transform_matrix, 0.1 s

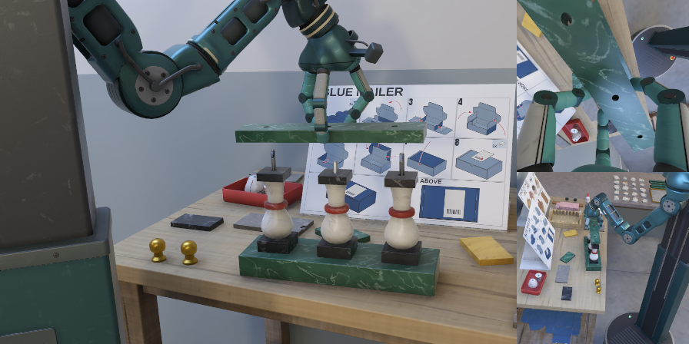R 185 -469 247, 1 0 -100, 6 100 0, 54, tips 0 -26 148, 46 26 153, -23 13 149. Base. Camera -714 -151 428, 95 -20 -25, -22 -97 -6
matrix: -0.998 0.065 0.009 0.185 0.065 0.998 -0.003 -0.469 -0.009 -0.002 -1.000 0.247; gripper: 0.054; thumb: 0.000 -0.026 0.148; index: 0.046 0.026 0.153; middle: -0.023 0.013 0.149
base: 0.000 0.000 0.000

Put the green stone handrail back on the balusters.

matrix: -0.998 0.065 0.003 0.171 0.065 0.998 -0.001 -0.472 -0.003 -0.001 -1.000 0.243; gripper: 0.039; thumb: 0.000 -0.013 0.143; index: 0.001 0.001 0.134; middle: 0.001 -0.001 0.135
